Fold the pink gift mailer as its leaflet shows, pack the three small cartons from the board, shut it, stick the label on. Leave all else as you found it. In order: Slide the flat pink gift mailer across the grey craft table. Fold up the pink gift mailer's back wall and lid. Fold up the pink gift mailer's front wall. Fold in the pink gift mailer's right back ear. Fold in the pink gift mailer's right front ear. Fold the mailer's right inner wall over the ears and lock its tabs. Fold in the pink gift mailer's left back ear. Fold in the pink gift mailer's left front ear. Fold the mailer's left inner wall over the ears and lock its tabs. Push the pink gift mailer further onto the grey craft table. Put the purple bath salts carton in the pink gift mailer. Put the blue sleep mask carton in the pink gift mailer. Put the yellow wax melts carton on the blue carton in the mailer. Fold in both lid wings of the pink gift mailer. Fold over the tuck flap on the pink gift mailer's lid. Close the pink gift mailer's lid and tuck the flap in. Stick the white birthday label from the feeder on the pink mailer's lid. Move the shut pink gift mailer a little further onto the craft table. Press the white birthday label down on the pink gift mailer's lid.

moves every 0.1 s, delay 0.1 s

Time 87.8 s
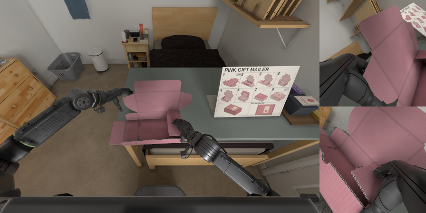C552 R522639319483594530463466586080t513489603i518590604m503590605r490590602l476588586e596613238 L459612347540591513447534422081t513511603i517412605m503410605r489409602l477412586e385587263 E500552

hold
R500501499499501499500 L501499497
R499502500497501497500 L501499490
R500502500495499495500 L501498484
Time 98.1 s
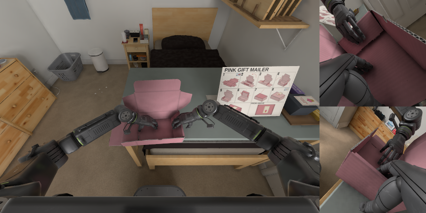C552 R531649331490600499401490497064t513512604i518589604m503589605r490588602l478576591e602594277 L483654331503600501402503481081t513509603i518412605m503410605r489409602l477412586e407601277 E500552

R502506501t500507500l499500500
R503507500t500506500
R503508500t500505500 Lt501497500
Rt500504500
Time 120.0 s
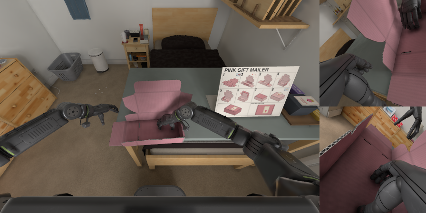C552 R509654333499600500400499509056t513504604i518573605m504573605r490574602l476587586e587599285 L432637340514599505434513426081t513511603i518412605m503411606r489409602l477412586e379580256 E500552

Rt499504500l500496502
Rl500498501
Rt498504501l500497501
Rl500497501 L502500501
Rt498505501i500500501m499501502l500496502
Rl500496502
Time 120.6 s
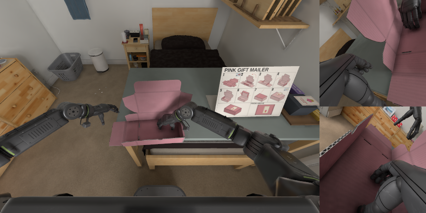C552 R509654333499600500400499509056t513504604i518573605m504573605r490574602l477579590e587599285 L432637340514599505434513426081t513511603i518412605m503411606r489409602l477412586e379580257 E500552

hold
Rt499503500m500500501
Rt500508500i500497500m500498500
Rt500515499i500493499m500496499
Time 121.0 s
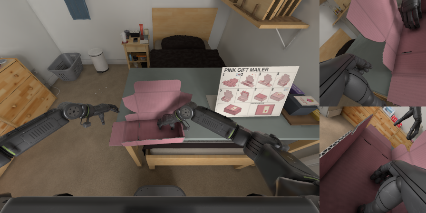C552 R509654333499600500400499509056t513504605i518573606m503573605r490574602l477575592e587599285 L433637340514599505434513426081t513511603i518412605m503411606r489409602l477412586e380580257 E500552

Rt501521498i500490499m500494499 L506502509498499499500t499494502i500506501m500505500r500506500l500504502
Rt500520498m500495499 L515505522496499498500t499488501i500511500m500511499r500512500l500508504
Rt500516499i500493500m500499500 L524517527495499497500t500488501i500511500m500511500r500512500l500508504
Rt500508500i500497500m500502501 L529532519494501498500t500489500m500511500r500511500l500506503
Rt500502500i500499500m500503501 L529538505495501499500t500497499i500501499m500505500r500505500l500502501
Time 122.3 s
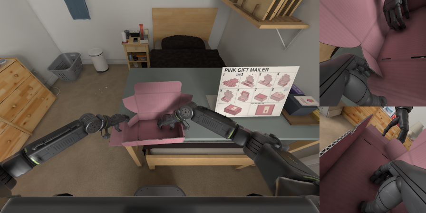C552 R509654333499600500400499509045t513512604i518569605m503571605r490574602l477575592e588599285 L451650331512599505436511424053t513492605i517427605m503427605r489426602l477425591e386591256 E500552

Rt500495500 L542498489507487500500i501500500
L537498497507483498500
L534499502507480497500
L531499507507479497500
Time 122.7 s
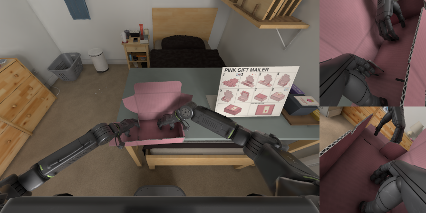C552 R509654333499600500400499509047t513511604i518571605m504571605r490574602l477575592e587599285 L465649326510599514446517418054t513494605i518427605m503427605r489426602l477425591e394603250 E500552

L529500512507478497500
L527500515507479498500e551534492
L523501518506480499500
L518500516505485499500
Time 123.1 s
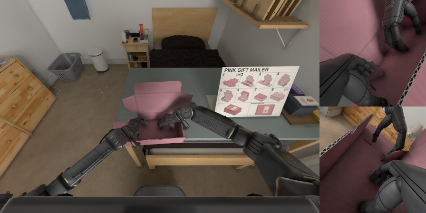C552 R509654333499600500400499509047t513512604i518571605m504571605r490574602l477575592e587599285 L474649330509597523468525409054t513494605i518427605m503427605r489426602l477425591e409616245 E500552

L511500511503491500500
L506500505502496500500
Lm501498500
hold
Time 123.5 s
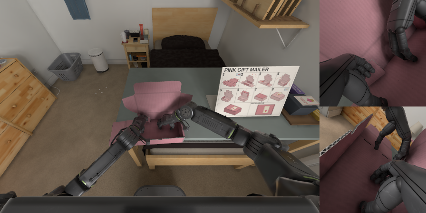C552 R509654333499600500400499509047t513512604i518571605m504572605r490574602l477575592e587599285 L478648334506596528481529406054t513494605i518427605m503428605r489426602l477425591e419621245 E500552

hold
hold
L500500500m500498500
L499501500
hold
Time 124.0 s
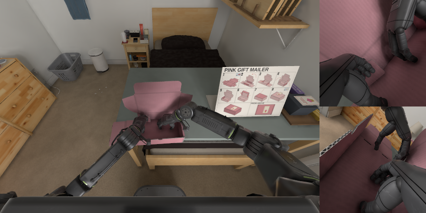C552 R509654333499600500400499509047t513512604i518571605m504572605r490574602l477575592e587599285 L478649334506596529481530406054t513494605i518427605m504427605r489426602l477425591e419621245 E500552

hold
hold
L492479497502506499500t500503500i500497500m500496500r500497500l501499500
L484459492504513499500t500509500i500492500m499489499r500492500l501495499
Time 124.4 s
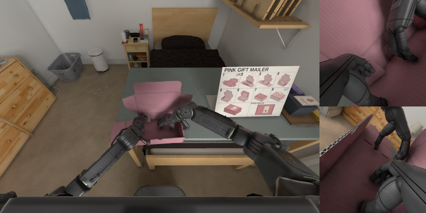C552 R509654333499600500400499509047t513512603i518571605m504572605r490574602l477575592e587599285 L478649334506596529481530406055t513494605i518427605m504426605r489426602l477425591e419621245 E500552

L479447484508518497500t500514499i500488500m499482499r500486500l500491497
L478450477511520496500t500514499m499481498r500490500l500490495
L481459470514519494500i499494500m500491500r500494500l499492496
L484468465516518492500i500496499m500500501r500496500
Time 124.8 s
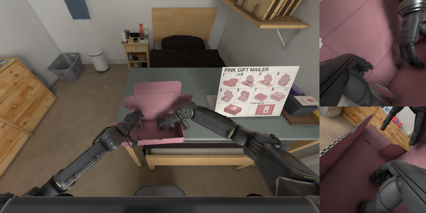C552 R509654333499600500400499509047t513512603i518571605m504572605r490574602l477575592e587599285 L472633329515592536465539415081t512509604i518414605m503408604r489414602l477416588e404613244 E500552

L485476461516517491500i500497499
L483482457517517490500
L479490451517517489500
L476501446516516489500
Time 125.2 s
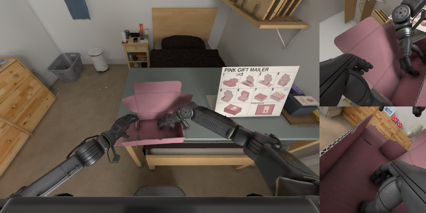C552 R509654333499600500400499509047t513512603i518571605m504572605r490574602l477575592e587599285 L466625317532582548455557431081t512510603i518412605m503410605r489410602l476413586e389600231 E500552

L479523453512513491500
L486543468508509494500
L494552497
L500548521501503499500
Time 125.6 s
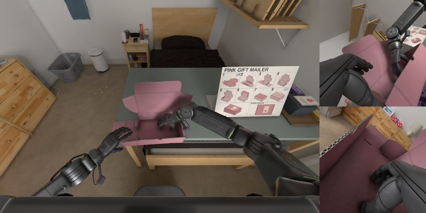C552 R509654333499600501400499509047t513512603i518571605m503572605r490574602l477575592e587599286 L461632304546571553453570446081t512510603i518412605m503410606r489410602l476412586e388592213 E500552

L503531535500507500500
L504515539500513500500
L506504536500519500500
L509500533500522501500
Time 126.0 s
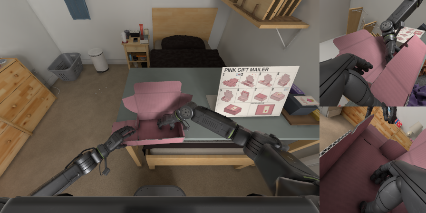C552 R509654333499600501400499509047t513512603i518571605m503572605r490574602l477575592e587599285 L462642313552570549449572452081t513511603i518412605m503410606r489410602l476412586e390599223 E500552

L515498529499523501500
L521498525499523501500
L527498520499523501500
L533499514500523501500
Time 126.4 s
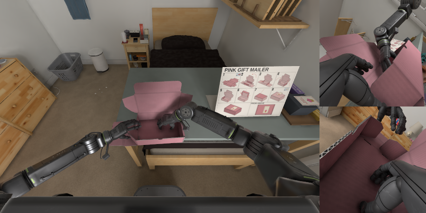C552 R509654333499600501400499509047t513512603i518571605m503571605r490574602l477575592e588599285 L468642322562570534438571466081t514512603i518412605m503410606r489410602l476412586e386596245 E500552

L540499505500523501500
L546499497500522500500t499498501
L546500486500521500500
L541501478500519500500t500497501
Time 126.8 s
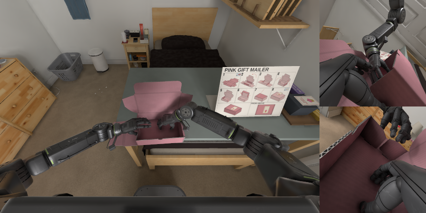C552 R509654333499600500400499509047t513511603i518571605m504571605r490574602l477575592e588599285 L482642322569570515431571485081t512512603i518412605m503410606r489410602l476412586e393597263 E500552

L531501475500515500500
L521500477500511500500t501498501
L512500484
L505497492
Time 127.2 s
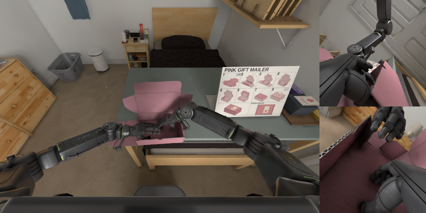C552 R509654333499600500400499509047t513511603i518571605m504571605r490574602l477575592e587599285 L490642315571571506430571495081t511510603i518412605m503410606r489410602l476412586e395598266 E500552

L497481501500496500500t502499500
L489463508500490499500t502499500
L483451507500484497500
L479450503501481495500
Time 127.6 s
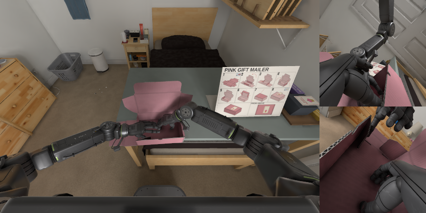C552 R509654333499600500400499509047t513512603i518571605m504571605r490574602l477575592e587599285 L489635315571570510430571491081t512510603i518412605m503410606r489410602l476412586e393596265 E500552

L476460497502479494500
L473472492502478494500t501500501
L469485489503478494500t500501500
L467493487503477493500t499502500
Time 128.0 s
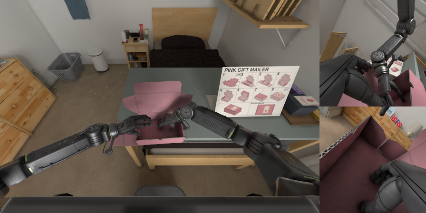C552 R509654333499600500400499509047t513512603i518571605m504571605r490574602l477575592e587599285 L481622315571565527439576477081t514509604i518412605m503410606r489410602l476412586e384590254 E500552

L464500486503477493500e505513428
L462505486503478492500e513515425
L459512486504478491500e521517426
L457518486504479490500e528517430
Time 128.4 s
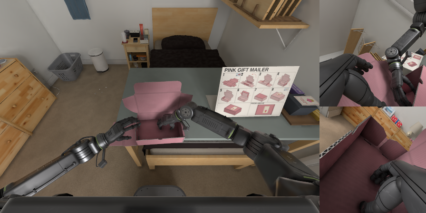C552 R509654333499600500400499509047t513512603i518571605m504571605r490574602l477575592e587599285 L469621312567558546453581466081t513511603i518412605m503410606r489410602l476412586e384593233 E500552

L455523486504479489500
L454526485504480488500
L454528485505480487500
L455530485505480487500
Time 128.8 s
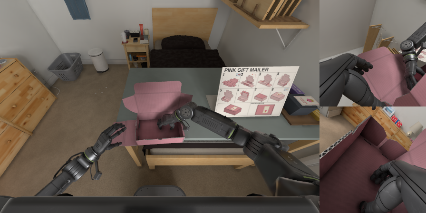C552 R509654333499600500400499509047t513512603i518571605m503571605r490574602l477575592e587599285 L455628308562547563472588462081t513511603i518412605m503410606r489410602l476412586e393598212 E500552

L458535487504481488500
L462542490504483489500
L473552497502488492500
L485556503
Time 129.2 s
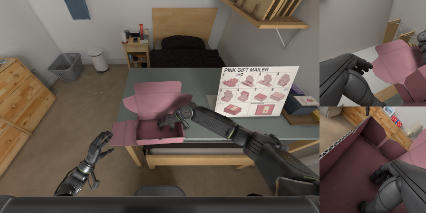C552 R509654333499600501400499509047t513512603i518571605m503571605r490574602l477575592e587599285 L441639304554536576492592463081t513511603i518412605m503410606r489410602l476412586e405604203 E500552

L495544505
hold
L500510501
hold
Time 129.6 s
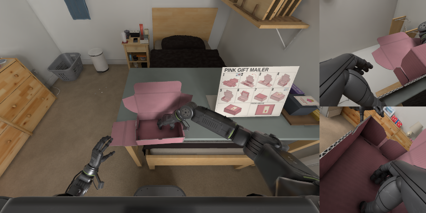C552 R509654333499600500400499509047t513512603i518571605m503571605r490574602l477575592e587599285 L438652305552534579496593463081t513511603i518412605m503410606r489410602l476412586e411611208 E500552

hold
hold
L501500509500499500500
L501500517
L501500523
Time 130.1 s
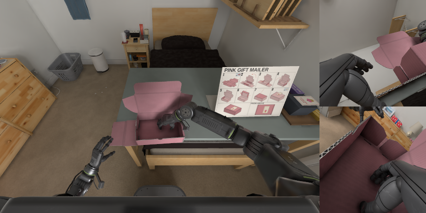C552 R509654333499600501400499509047t513512603i518571605m503571605r490574602l477575592e587599285 L438652307551534579496593463081t513511603i518412605m503410606r489410602l476412586e411611209 E500552

L501498524
L499486519497500499500
L498473514494502498500
L498465510488504495500
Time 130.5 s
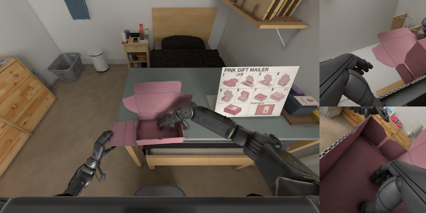C552 R509654333499600500400499509047t513512603i518571605m504571605r490574602l477575592e587599285 L438650313552534578497592462081t513511603i518412605m503410606r489410602l476412586e411613213 E500552

L500462510484506492500
L504464511482506488500
L508466511481505487500
L513469510481499489500t499498501
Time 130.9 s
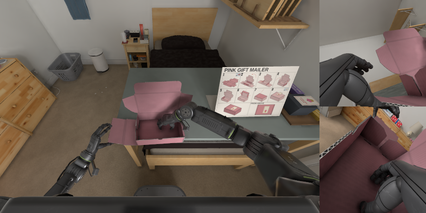C552 R509654333499600501400499509047t513512603i518571605m503571605r490574602l477575592e587599285 L438638316560542568502584446081t513512603i518412605m503410606r489410602l476412586e402606212 E500552

L516471509481493493500t499497501
L518474508481488496500
L520476507481486497500t500496501
L521480506480485497500
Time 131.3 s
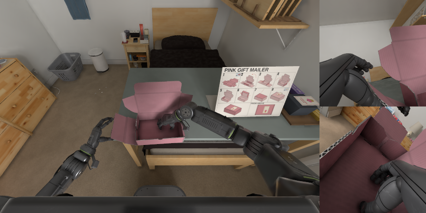C552 R509654333499600501400499509047t513511603i518571605m503571605r490574602l477575592e588599285 L443629319559551563514570430081t512511603i518412605m503410606r489410602l476412586e399603209 E500552

L522484506480486496500t501498501
L520489506479489495500
L518494507478492495500t503499501
L517498507477496494500
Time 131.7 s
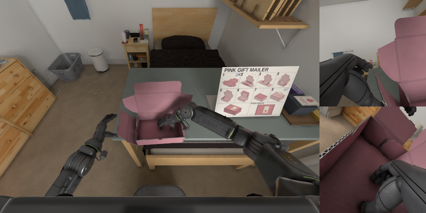C552 R509654333499600501400499509047t513512603i518571605m503571605r490574602l477575592e587599285 L449625321553562558528551419081t511510603i518412605m503410606r489410602l476412586e410609206 E500552

L517501508476498493500t503500500
L517503507476499493500t503500500
L516504506477501493500
L515506504484507497500
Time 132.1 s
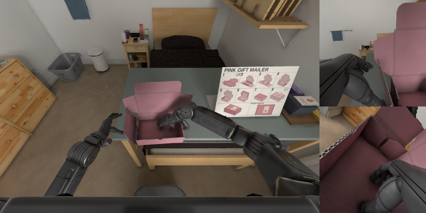C552 R509654333499600501400499509047t513512603i518571605m503571605r490574602l477575592e587599285 L455625323557571541534526409081t512509603i518412605m503410606r489410602l476412586e413614213 E500552

L513508501492516500500t502501500
L511510499498522502500
L511511498501524503500
L516507499501523505500
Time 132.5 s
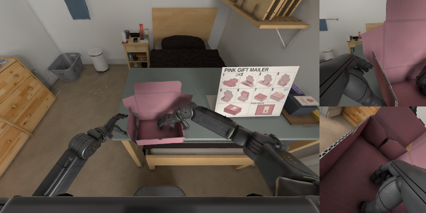C552 R509654333499600501400499509047t513512603i518571605m503571605r490574602l477575592e587599285 L459628323563574524517516403081t513510604i518412605m503410606r489410602l476412586e405612222 E500552

L521503499501522507500t501502500
L523500499501521510500t499501500
L520499499501521512500
L516500499502521513500
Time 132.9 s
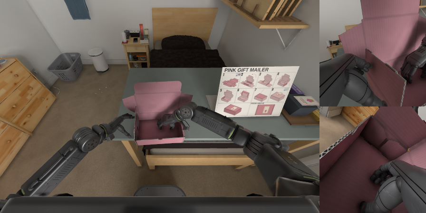C552 R509654333499600500400499509047t513511603i518571605m504571605r490574602l477575592e587599285 L465629322560579509491518402081t514511603i517411604m503410606r489410602l476412586e395606232 E500552

L512501500502522513500t499500500
L509502501504521513500
L508503501505521515500
L507504501507520515500
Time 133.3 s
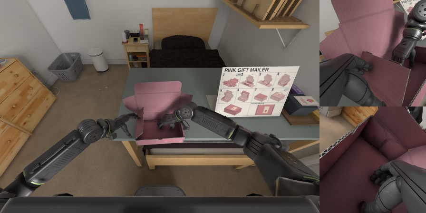C552 R509654333499600500400499509047t513511603i518571605m504571605r490574602l477575592e588599285 L469630322548587499466518408081t513511603i516411604m503410606r489410602l476412586e391602243 E500552

L507505502508519516500i503500500
L507506502509519515500m501501500
L506507502509519515500
L506508501510519514500i501498499
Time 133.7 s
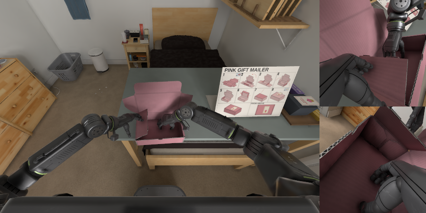C552 R509654333499600500400499509047t513511603i518571605m504571605r490574602l477575592e588599285 L470632322532595499444518419081t513511603i519413605m502410605r489410602l476412586e390599250 E500552

L504509501511519513500i500497499m502500500
L503510501512519512500
L502512501511520510500i499498499m502500500
L501513502508521508500m502500500
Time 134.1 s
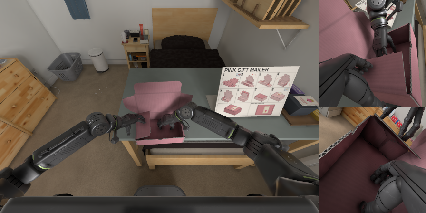C552 R509654333499600500400499509047t513511603i518571605m504571605r490574602l477575592e587599285 L470635323518598507424518438081t513511603i519411604m503410605r489410602l476412586e390598256 E500552

L500515503503523506500i499500500m502501500
L499515504500525505500
L498515504499525504500
L497515504498525504500
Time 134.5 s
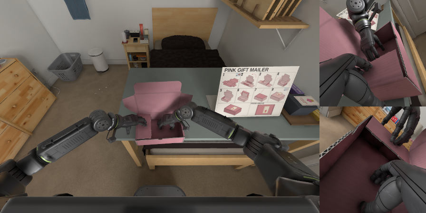C552 R509654333499600500400499509047t513511603i518571605m504571605r490574602l477575592e587599285 L470640324514599507411515458081t513511603i518411604m504409605r489410602l476412586e390596260 E500552

L496514503498524504500m501502501
L497510502499518503500
hold
L500503500m500503501
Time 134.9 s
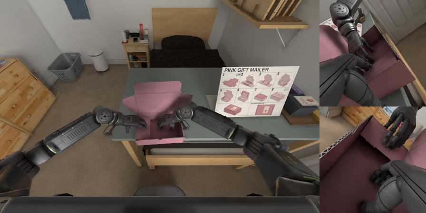C552 R509654333499600500400499509047t513511603i518571605m504571605r490574602l477575592e587599285 L469643324511599502403512481081t513511603i517410604m504409605r489410602l476412586e393596266 E500552

hold
hold
Lm500504501
L500502500t500495501m500502500r500505500l500504502
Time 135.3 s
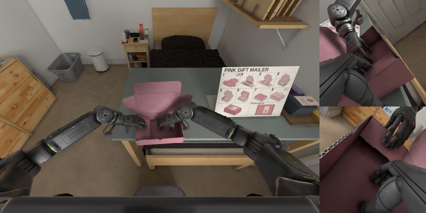C552 R509654333499600500400499509047t513511603i518571605m504571605r490574602l477575592e587599285 L469644325511599502402512483081t513511603i517410604m504409605r489410602l476412586e393596266 E500552

L499504501500501501500m500501500
L498506502t500495501r500502500
L497507502500502501500t500493500r500499500
L497508503
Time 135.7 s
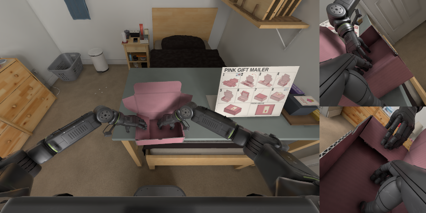C552 R509654333499600500400499509047t513512603i518571605m504571605r490574602l477575592e587599285 L468645325511599502402511484081t513505604i518410604m504409605r489412602l476416588e393596266 E500552

L497508503500502501500t500495500l500501501
L498508503t500494500l501505503
L497508503500502501500t500494500l501500500
L497507502500502501500t500494500l500502501
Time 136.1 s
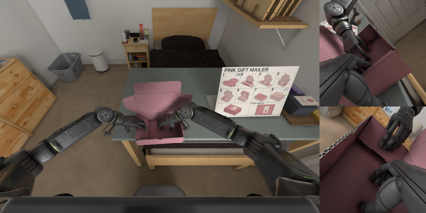C552 R509654333499600500400499509047t513512603i518571605m504571605r490574602l477575592e587599285 L467647326511599502402511487074t513497604i518410604m504409605r489411602l477419589e394597267 E500552

L497507502t499493500l500502501
L497506503500502501500t499492500l500502501
L497506503t500489500l500499500
L497506503t500488500
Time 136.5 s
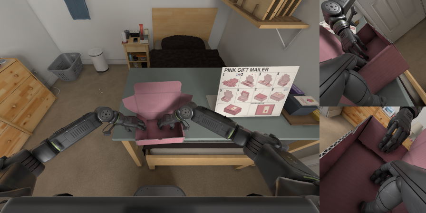C552 R509654333499600500400499509047t513512603i518571605m504572605r490574602l477575592e587599285 L466649326511599501401511489067t512489604i518410604m504409605r489411602l477419589e395597267 E500552

L498506502t500489500
L499506501499500500500t500491500
L499507500t500492500
L499507500t500494500
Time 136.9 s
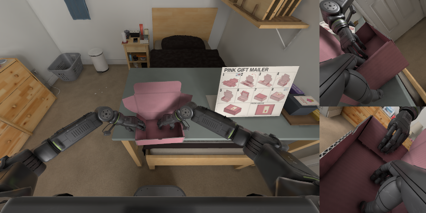C552 R509654333499600500400499509047t513512603i518572605m504572605r490574602l477575592e587599285 L466650327511599502401511491055t513477605i518410604m504409605r489411602l477417588e395597268 E500552

L498507500t500495500
Lt500496500
L498505500t500497500
L498505500499499501500t500497500l499501501
